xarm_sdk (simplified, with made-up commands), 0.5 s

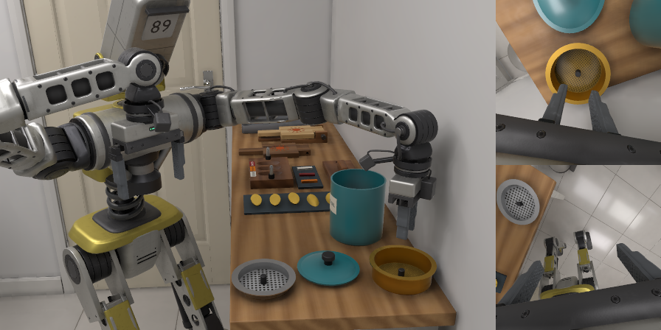R 311 -142 252, 0 0 -100, 0 -100 0, 110. L 617 236 118, 0 0 -100, -22 98 0, 33. Base. Camera 1043 -591 603, -68 64 -36, 69 72 -3
right.set_servo_cartesian([310.6, -142.3, 252.2, 180.0, -0.1, 0.0])
right.set_gripper_position(850)
left.set_servo_cartesian([617.1, 235.6, 117.9, 180.0, -0.2, -167.5])
left.set_gripper_position(259)
base.move(0.0, 0.0, 0.0)

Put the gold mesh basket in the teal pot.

right.set_servo_cartesian([310.0, -142.2, 252.5, 180.0, -0.1, 0.0])
left.set_servo_cartesian([618.9, 236.2, 92.3, 180.1, -0.2, -167.4])
base.move(0.1, 0.1, 0.0)
